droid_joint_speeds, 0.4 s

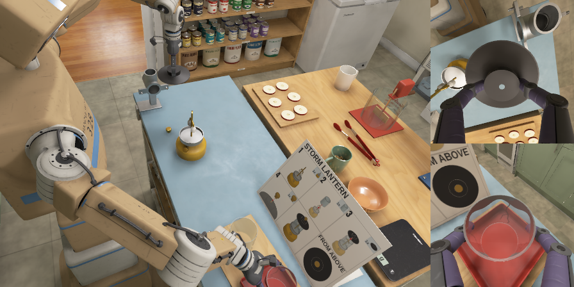R joints 73 56 -124 84 -17 -51 -122, 475 -562 91, 57 -51 -64, -66 -75 0, 84, tips 0 -54 146, 0 47 146. L joints 114 25 -126 74 -71 28 26, 476 307 279, 0 0 -100, 35 94 0, 48, tips 0 32 146, 0 -32 146. Torso joints 693. Base. Camera 100 -731 1059, 34 58 -74, 90 -43 8

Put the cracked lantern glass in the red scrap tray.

[-0.04, 0.00, 0.04, -0.03, 0.03, 0.03, -0.03, 0.35, 0.000, -0.054, 0.000, 0.000, 0.078, 0.011, 0.00, -0.01, 0.00, -0.02, 0.00, 0.01, -0.01, 0.74, 0.000, 0.000, 0.000, 0.000, 0.000, 0.000, 0.000, 0.000, 0.000, 0.000]
